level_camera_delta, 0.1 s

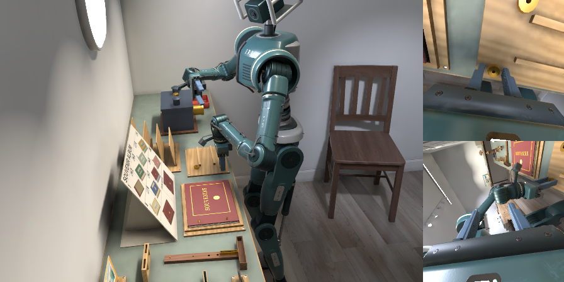R -74 628 1677, 28 16 -95, -3 99 16, 60. L 6 894 1520, 1 100 1, -11 -1 99, 36. Base. Camera 909, -2 45 89, 100 5 0

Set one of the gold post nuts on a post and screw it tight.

L500500500500500500464
